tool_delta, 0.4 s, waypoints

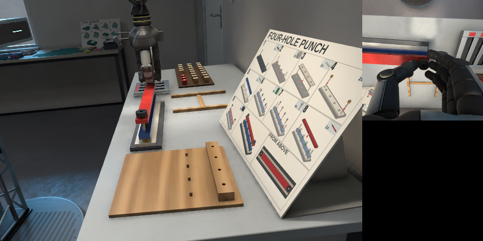R -132 244 955, 0 100 0, -5 0 100, 23, tips 0 -22 175, 30 18 177, 0 25 178, -30 18 177. Base. Camera 360, -3 40 91, 100 8 0

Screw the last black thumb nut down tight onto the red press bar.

R501501500500500595485t500509498i500499500m500489498r500498500 B500500500
